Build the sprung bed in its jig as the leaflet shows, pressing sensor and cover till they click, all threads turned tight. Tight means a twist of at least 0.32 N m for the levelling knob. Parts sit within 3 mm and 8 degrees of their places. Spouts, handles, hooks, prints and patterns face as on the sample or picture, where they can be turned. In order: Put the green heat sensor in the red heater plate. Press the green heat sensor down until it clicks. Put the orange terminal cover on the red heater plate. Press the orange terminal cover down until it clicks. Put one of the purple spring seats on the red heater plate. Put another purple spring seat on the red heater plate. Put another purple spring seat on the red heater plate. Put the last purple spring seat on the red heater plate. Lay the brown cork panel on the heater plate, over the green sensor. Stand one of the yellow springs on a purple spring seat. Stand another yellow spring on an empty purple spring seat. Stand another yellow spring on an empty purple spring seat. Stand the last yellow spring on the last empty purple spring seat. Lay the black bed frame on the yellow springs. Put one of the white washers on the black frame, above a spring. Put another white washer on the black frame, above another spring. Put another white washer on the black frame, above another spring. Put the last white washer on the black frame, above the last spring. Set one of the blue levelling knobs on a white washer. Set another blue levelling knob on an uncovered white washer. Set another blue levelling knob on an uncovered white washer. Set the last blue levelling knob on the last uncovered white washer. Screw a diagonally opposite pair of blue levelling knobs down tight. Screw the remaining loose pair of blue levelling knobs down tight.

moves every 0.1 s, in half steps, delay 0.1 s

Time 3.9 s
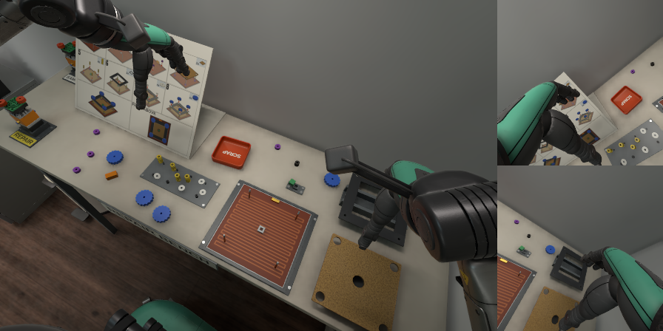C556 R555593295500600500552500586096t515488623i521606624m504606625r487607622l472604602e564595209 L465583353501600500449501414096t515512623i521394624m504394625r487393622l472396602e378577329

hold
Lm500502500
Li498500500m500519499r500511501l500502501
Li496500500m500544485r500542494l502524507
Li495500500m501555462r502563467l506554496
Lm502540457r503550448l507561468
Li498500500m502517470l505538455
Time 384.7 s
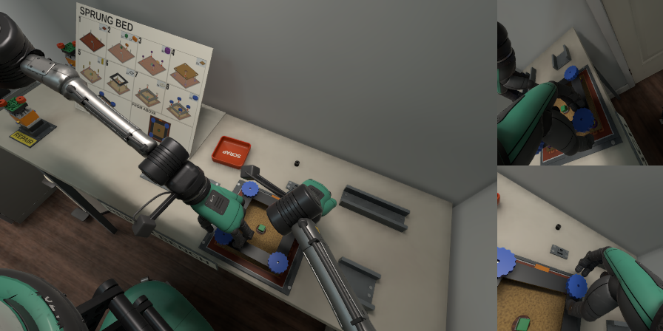C556 R536638315500600499559500580049t515515624i524579625m507579626r490540566l478539559e543579214 L495638301500600500404500529049t515485624i523421625m506422625r490460566l479461560e402569352

R500500500501416501500 L501500501500416500500
R503498500501416501500 L503500500500414500500
R503500500501416501500 L501500499501414501500e562494478
R501498501501416501500 L500500500501414501500
R500498500500414500500 L500500500501414501500e574494465
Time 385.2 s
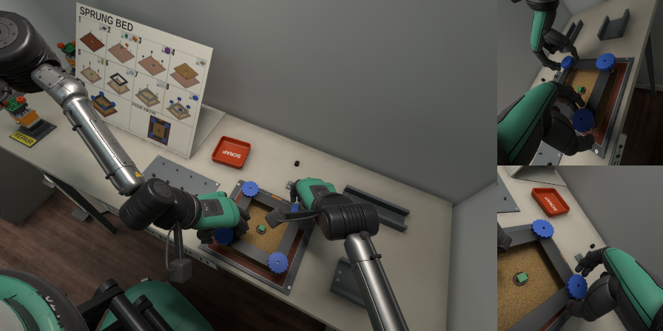C556 R536638315500600500487500599049t515515624i524579625m507579626r490540566l478539559e543582207 L495638301501600499411500454049t515485624i523421625m506422625r490460566l479461560e412568348

R500500500500414500500 L500500500501414501500
R500500500501414501500 L500500500501414501500
R500498500501414501500 L500500500501414501500e568502453
R499498501503426500500e492506565 L499500499501426501500e557494455
R500500500501444499500 L499500499501442501500
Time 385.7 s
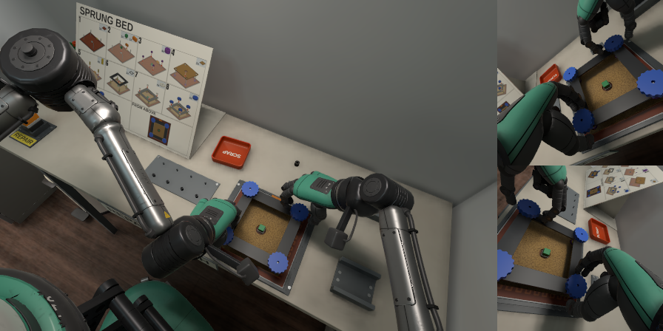C556 R536638315499600500422499562049t515515624i524579625m507579626r490540566l478539559e543587219 L495638301501600500468500405049t515485624i523421625m506422625r490460566l479461560e430568338

R500498500501466499500 L499498499499464501500
L499500499
hold
R500500500499500499500
hold
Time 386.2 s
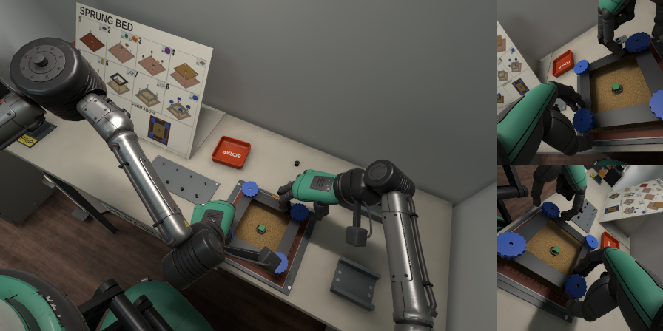C556 R536638315500600501411499545049t515515624i524579625m507579626r490540566l478539559e542588226 L495638301501600500490500401049t515485624i523421625m506422625r490460566l479461560e435569334

hold
Rm500499499 Lt500499500
Rt500505500i500495500m500495499 L501498499t500495500i500505500m500504500
Rm500495500
Rt500505500i500495500 Lt500495500i500505500m500504500
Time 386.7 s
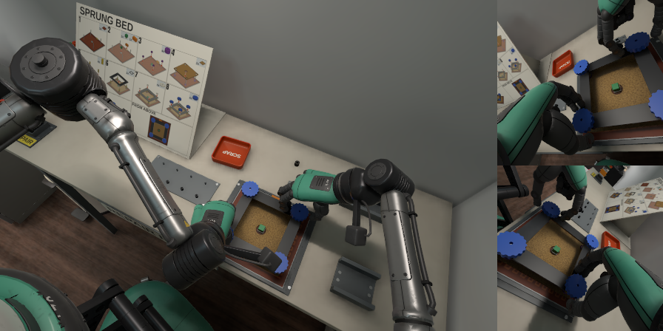C556 R537638315500600500410500545044t515517624i524577625m507576625r490540566l478539559e542588226 L496638301500600500489500401044t515483624i523423625m506424625r490460566l479461560e435569334

R500500500500504500500t500504500i500496500m500496500 L500498500500504500500t500496500i500504500m500504500
R500500500500522500500i500496500m500495500 L500498500500522500500t500496500i500504500m500504500
R497500500500542500500t500498500i500496500m500495500 L500500500500542500500t500501500i500504500m500504500
R499498499500554500500t501504500i500498500m499498500 L497500500500554500500i500501500m500499500e468486521
R499498499500556500500t503518497i499494499m499494498r500500498l501501498 L497500500500556500500t500488498i500504499m500504499r500500499l500500499
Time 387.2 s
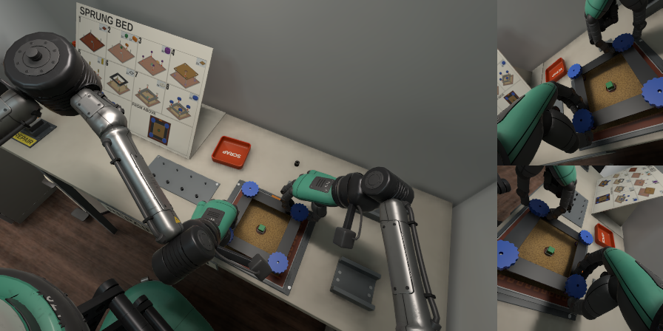C556 R536638315500600500421500562038t514518624i524571625m507571626r490540566l478539559e542588222 L496638301500600500469500405037t515481625i524429625m506428625r490460566l479461560e433568336

R500498500500556500500t504530492i498490497m499488495r500500497 L499500499500556500500t501475494i499509498m500509497r500500497l501500497
R500500500501556501500t505531490i498487496m500486494r500500497l501501497e503482459 L500498500499554499500t502467490i498515496m500514495
R501498501501556501500t508532490i498485496m499483494r500500497 L501498501499554499500t502473492i499514497m500513496r500500497l501499497e457492527
R501498501500554500500t511531490m499483494r500500497l500500498 L501498501499552499500t502480495i499511498m500510497r500500497l501499497
R501498501500542500500t512531490r500500497l500500498 L500498500500540500500m500509497
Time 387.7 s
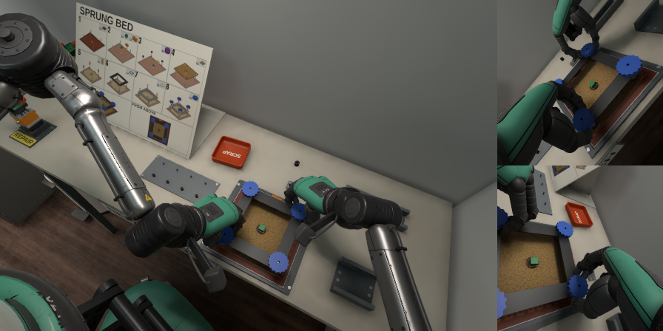C556 R536638315499600500461500592033t508523624i525570625m506571625r490540562l479540556e543584211 L495638301500600500427500432034t515478624i524428625m506429625r490460562l479461556e422566343

R501498501500528500500t513531490r500500497l500500498 L500498500500526500500r500500497l500500498
R501498501500522500500 L501500499500520500500l500500498
R501498501500520500500t515532489r500501497l500501498 L501500499499518499500r500499497l500500498
R501498501500520500500 L500498500499518499500t501478494i499512497m500510497l500499498
R501498501500520500500 L500498500500518500500t502475492i499513496m500511496r500499498
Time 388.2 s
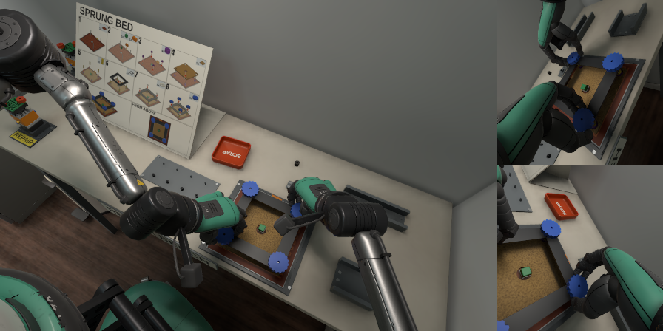C556 R536638315500600500483500599033t508522624i525569625m507571625r490541558l479540553e543582208 L495638301501600500413501451034t515478624i524428625m506429625r490459558l479460553e415566346

R500498500500522500500t516532489r499501499l500501498 L501500499500518500500t501476493i499512497m500510497l500499499
R500498500501522499500 L501498499500518500500t501479494i499511497m500509497r499499499l500499499e486494505
R501498501500520500500t517532489i496485496r500501499 L500498500500518500500t502478494
R500498500500520500500 L501498499500518500500t502479495r499499499
R500500500500500500500 L500500500500500500500r500499499
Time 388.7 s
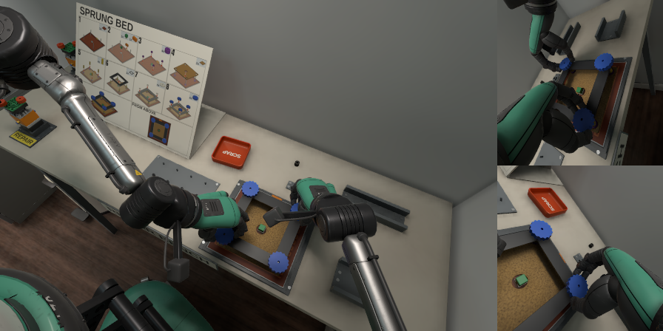C556 R536638315499600500500500600033t511522624i524570625m507571625r490542556l478542551e543581207 L495638301500600500406500466034t515478624i524429625m506429625r490458557l478459551e412566348

hold
Rt516533488r499501499
hold
hold
Rt514531490m499485495 Lt504479495i498509499
Rt507515497i499492499m499493498 Lt502490498i499504499m500504499
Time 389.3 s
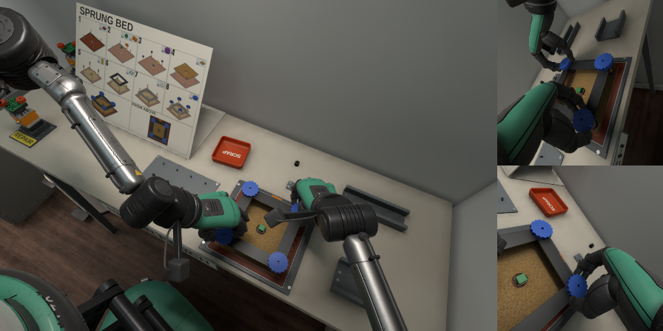C556 R536638315500600500497500600033t513522624i524570625m506571625r489543556l478542551e543581207 L495638301500600500406500465034t514478624i524429625m506429625r490457556l478458551e411567348

Rt500499500i500501500m501500500 Lt500501500i501500500m500500501
Rm500501500 Li501499500m500499500
Rt501499500i500502500m500502500 Lt500501500i500499500m500498500
Rt502499500i500502500m500502500 Lt500501500i500498500m500498500
Rt502498500i500503500m500503500 Lt500502500i500497500m500497500
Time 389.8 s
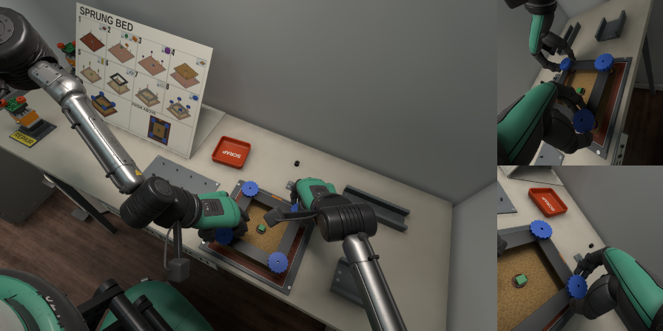C556 R536638315499600500498499600038t511519624i524572625m507573625r489543556l478542551e543581207 L496638301500600500406500465039t514481624i524427625m506427625r490457556l478458551e411567348

Rt503493500i500507500m500506500r500499502l500499501 Lt500506500i500495500m500495500r500502503l501502502
R500498500t502495500i500505500r500498506l501498506 Lt501504500r500502506l500502505
Rt502497500r500499504l500499504 Li499497500m500497500r500502506l501502505
Rt501500500r500499507l500499503 Lt501500500r500500503l500501503
R500500500500496500500l501498503 L499498499500494500500r500500502l500500502
